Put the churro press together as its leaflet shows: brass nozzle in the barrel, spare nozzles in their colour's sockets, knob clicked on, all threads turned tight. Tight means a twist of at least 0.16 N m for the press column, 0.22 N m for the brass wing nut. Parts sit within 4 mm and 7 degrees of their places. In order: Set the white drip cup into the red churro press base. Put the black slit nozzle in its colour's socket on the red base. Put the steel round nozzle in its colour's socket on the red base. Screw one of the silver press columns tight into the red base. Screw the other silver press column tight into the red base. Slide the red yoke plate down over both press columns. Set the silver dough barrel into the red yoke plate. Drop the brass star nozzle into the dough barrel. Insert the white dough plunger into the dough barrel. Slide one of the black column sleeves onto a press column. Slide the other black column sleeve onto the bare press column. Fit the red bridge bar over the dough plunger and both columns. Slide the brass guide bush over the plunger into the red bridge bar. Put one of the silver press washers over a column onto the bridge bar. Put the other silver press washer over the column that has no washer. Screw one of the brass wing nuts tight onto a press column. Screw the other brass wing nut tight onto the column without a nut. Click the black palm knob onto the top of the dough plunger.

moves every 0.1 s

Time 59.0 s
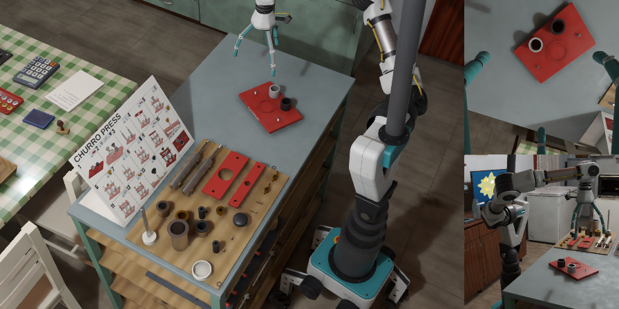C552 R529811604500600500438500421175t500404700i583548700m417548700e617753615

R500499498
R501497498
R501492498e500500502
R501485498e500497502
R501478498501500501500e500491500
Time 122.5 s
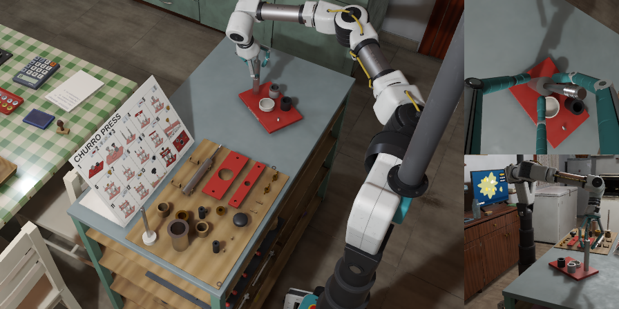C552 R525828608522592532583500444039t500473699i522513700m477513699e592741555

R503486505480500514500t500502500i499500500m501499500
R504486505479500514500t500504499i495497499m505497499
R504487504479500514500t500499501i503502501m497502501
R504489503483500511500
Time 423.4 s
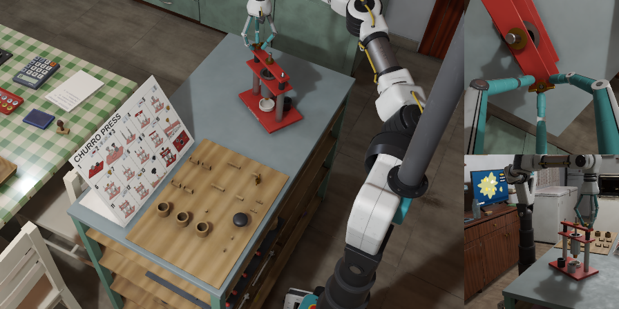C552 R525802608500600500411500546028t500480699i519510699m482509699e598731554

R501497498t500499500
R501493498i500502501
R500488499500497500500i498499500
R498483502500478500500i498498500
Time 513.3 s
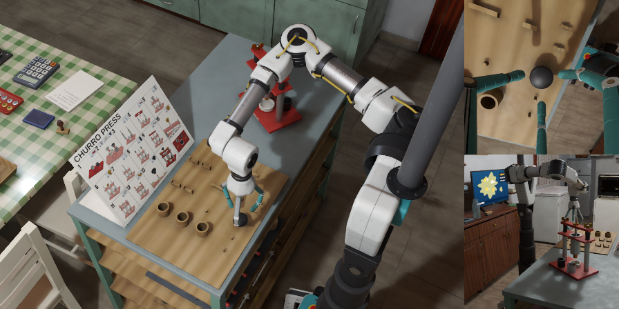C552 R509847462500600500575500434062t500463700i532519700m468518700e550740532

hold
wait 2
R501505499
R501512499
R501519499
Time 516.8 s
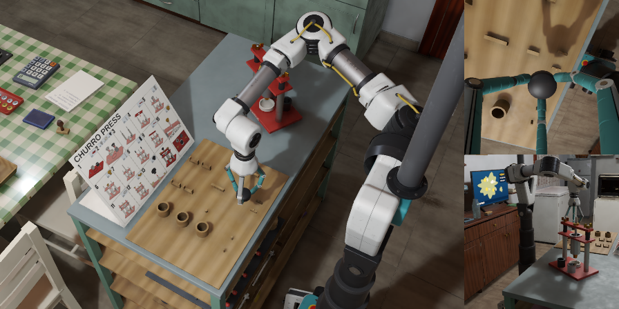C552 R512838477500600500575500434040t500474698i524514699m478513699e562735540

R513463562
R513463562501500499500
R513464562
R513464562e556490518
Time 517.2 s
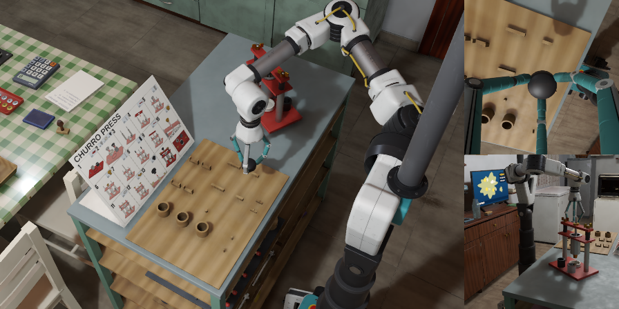C552 R516827498500600500575500434040t500474698i524514699m478513699e581732550

R513464562e555492515
R513464562e552494512
R513464562e550497510
R513464563i471484489m529484489e545498507
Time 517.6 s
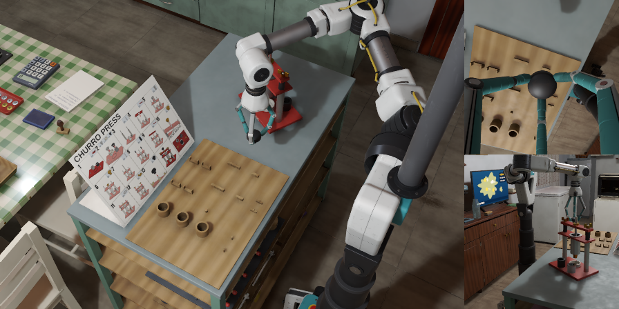C552 R520815519500600500575500434040t500474698i524514699m478513699e598729554

R513464563
R513463562
R513463562
R513463562
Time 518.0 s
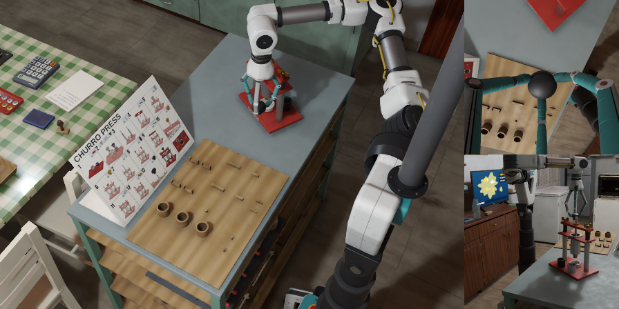C552 R524804539500600500575500434040t500475698i524514700m478513700e611729555

R513464562
R513464562e517495499
R513464562
R513464562502500499500
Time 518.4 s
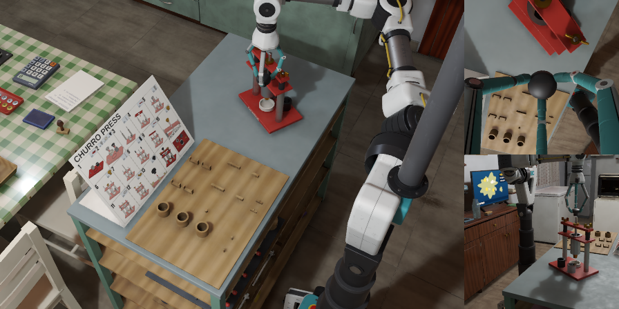C552 R529793560500600500575500434040t500475698i524514700m478513700e617728555

R513465560
R512468556
R510482545
R507496533
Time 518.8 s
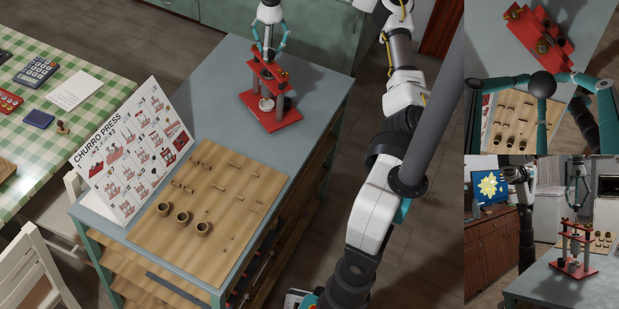C552 R532784578501600501575500434040t500475698i524514700m478513700e617726555

R505504518
R502504508
hold
hold
Rt500519495i471483488m529485489
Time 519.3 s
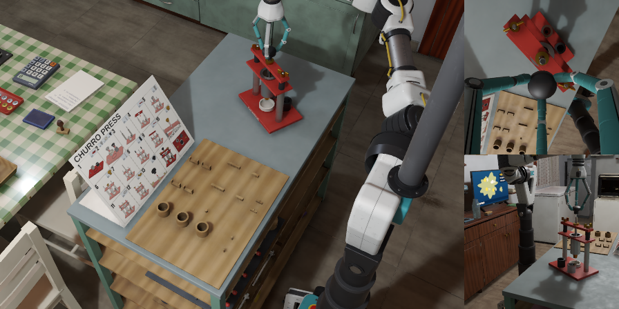C552 R533786582501600501575500434040t500475698i524514700m478513700e617727555

hold
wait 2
R500498497
hold
hold
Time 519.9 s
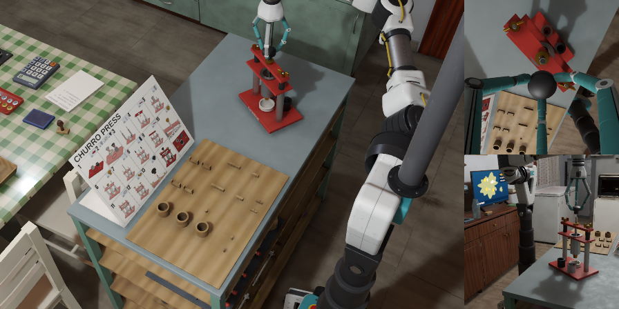C552 R533786582501600501575500434040t500474699i524514699m478513699e617727555

hold
hold
R503498506
R505498514
R506498520i470484488
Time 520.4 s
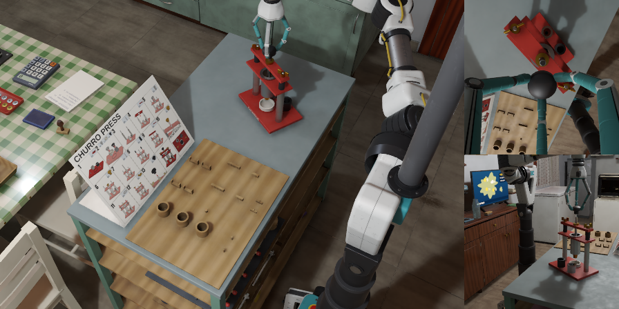C552 R533786584501600501575500434040t500474699i524514699m478513699e617727555

R506500521
R504501515
R503503508
R502504502
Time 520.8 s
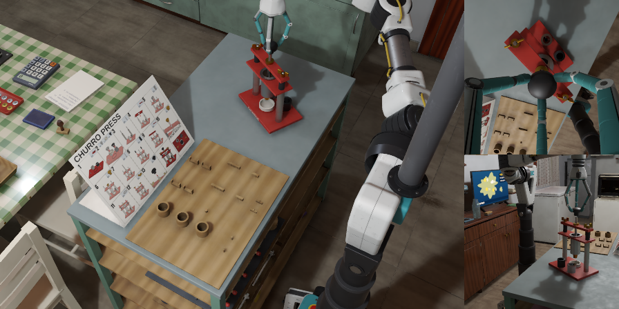C552 R535787590501600501575500434040t500474698i524514699m478513699e616727555

R501504499
R501504498
R500504498
hold
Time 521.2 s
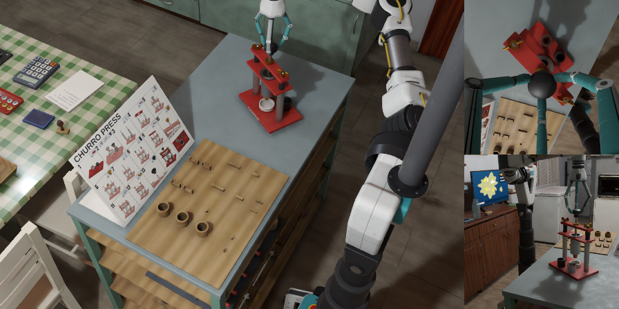C552 R535788590501600501575500434040t500474698i524514699m478513699e616728555

hold
hold
hold
R501502498t500529490i457477479m542477480
R501505498t500536486i449472472m550473473
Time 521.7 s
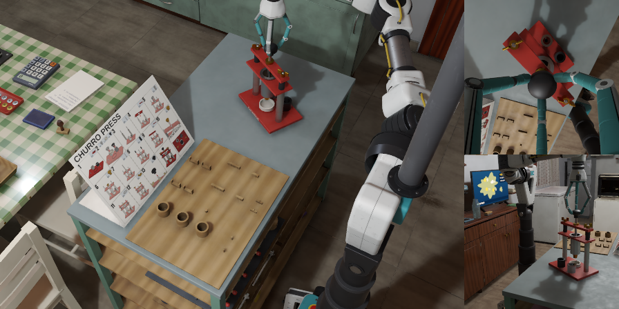C552 R535789590501600501575500434039t500475698i523514699m478513699e616728555

R501508498t500537486
R500507498i449471471m551473472
R500507498
R500508498e501501500
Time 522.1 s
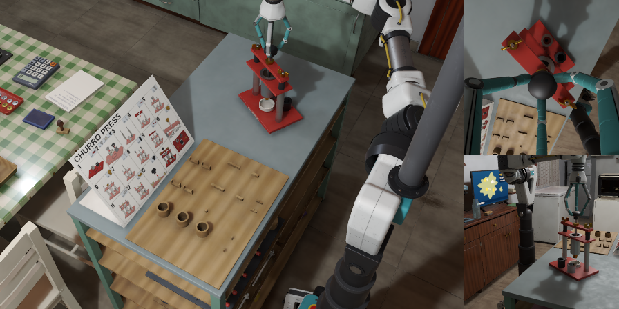C552 R535791590501600501575500434039t500475698i523514699m478513699e617729555

R501510499
R501512499
R501514499
R501516500t500539485i451471475m549471474
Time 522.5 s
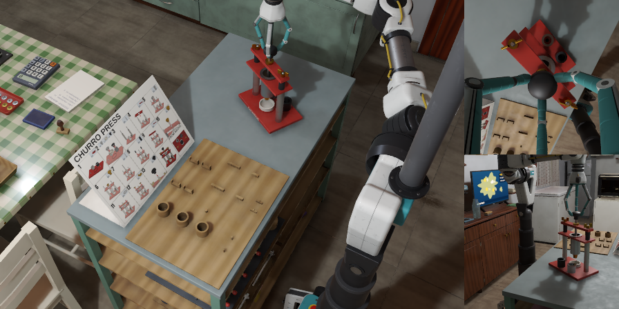C552 R535792590500600502575501434039t500475698i524514698m479513698e617729555

hold
hold
hold
R502509500
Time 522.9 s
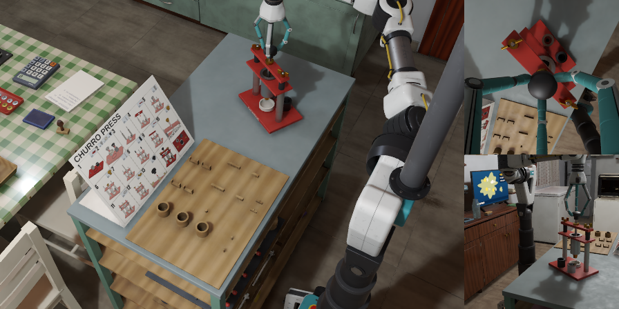C552 R535792590500600502575501433039t500475698i524514698m479513698e616729555

R502503500
R502499500
R501495500
R501492499
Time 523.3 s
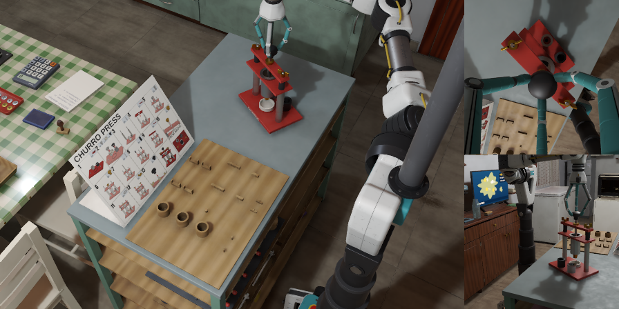C552 R535791590501600501575500434039t500475698i524514699m479513699e616729555

R501490498
hold
hold
hold
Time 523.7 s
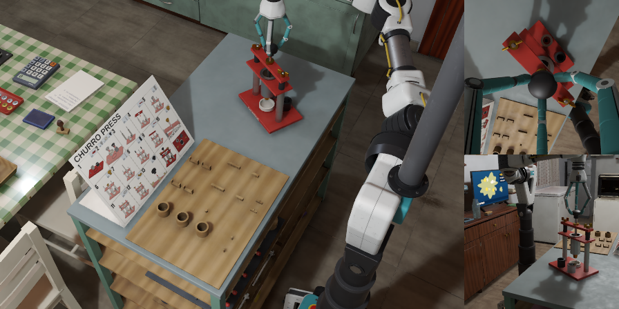C552 R535790590501600501575500434039t500475698i524514699m479513699e616728555

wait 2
R501499498
R501502498
R501504498
R500504498
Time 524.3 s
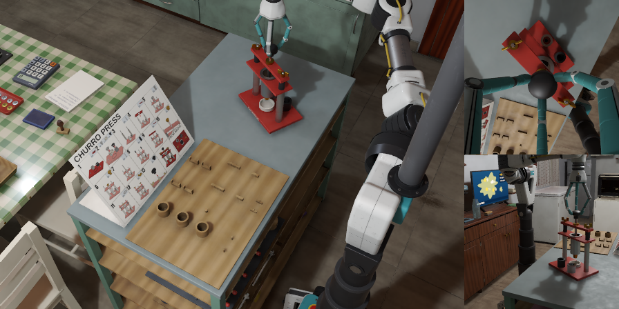C552 R535790590501600501575500434039t500475698i524514699m479513699e617728555

R500502498
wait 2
R501499498t500529490i461478483m537477483
Rt500510497i486492496m513492496
Rt500499500i501500500m500500501
Rt500499500i501501500m499500500
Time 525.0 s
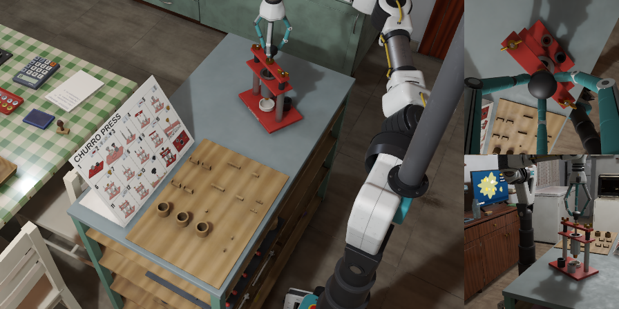C552 R535791590501600501575500434043t500473698i526515699m477514700e617729555

Rt500499500i501501500m499501500
Rt500499500i501501500m499501500
Rt500495500i504502500m494503500
Rt500491501i505503500m492504500
Rt500494501m494503500
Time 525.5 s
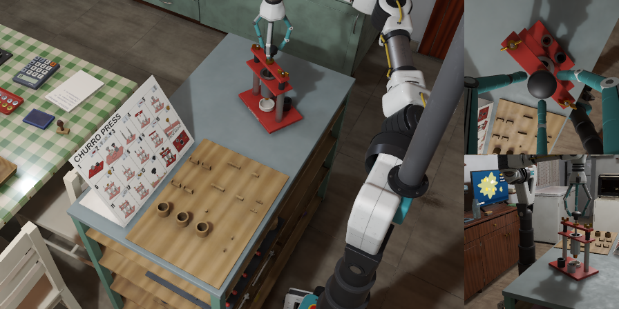C552 R535791590501600501575500434057t500465699i531518699m470518699e617729555

Rt500497501
R500497498m499500500
R500490498
R501482498
R502472497
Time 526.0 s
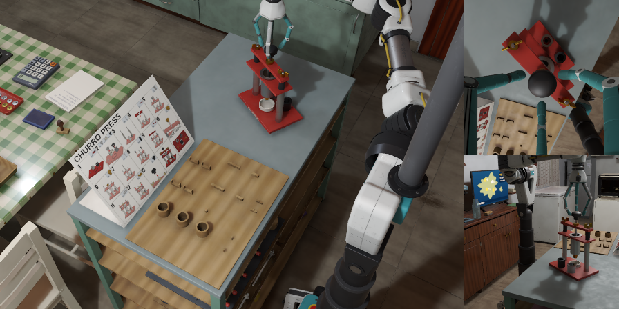C552 R535789590501600501575500434060t500464700i532518699m469518699e617728555

R505466495
R512463491
R521464486
R531468481
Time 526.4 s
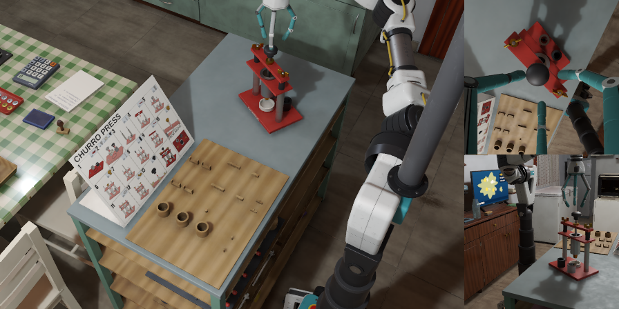C552 R538779588501600502575500434060t500464700i532518699m469518699e619725554

R535472479
R533478480e531502497
R526483484
R516490489
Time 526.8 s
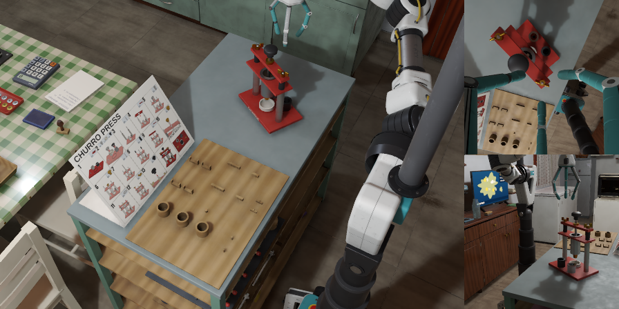C552 R548771583500600502575501434060t500464700i532518699m469518699e628725553

hold
hold
hold
hold
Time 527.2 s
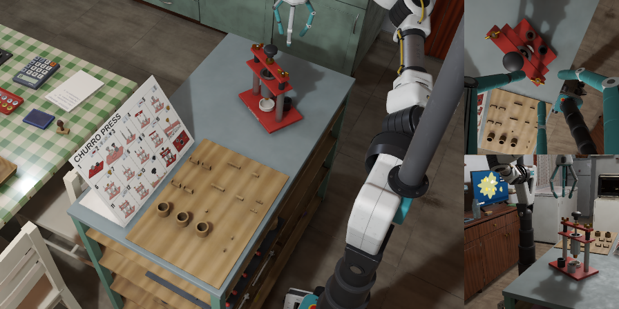C552 R550770582501600501575500434060t500464700i532518699m469518699e630725553

hold
hold
hold
hold
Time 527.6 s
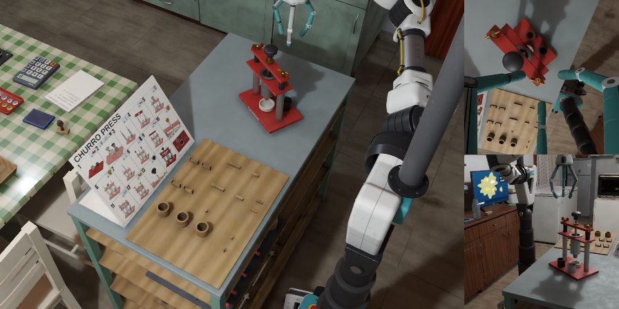C552 R550770581501600501575500434060t500464700i532518699m469518699e630725553

hold
hold
hold
hold
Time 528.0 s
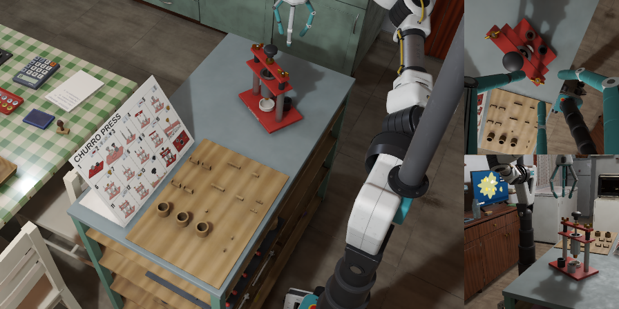C552 R550770581501600501575500434060t500464700i532518699m469518699e630725553

done
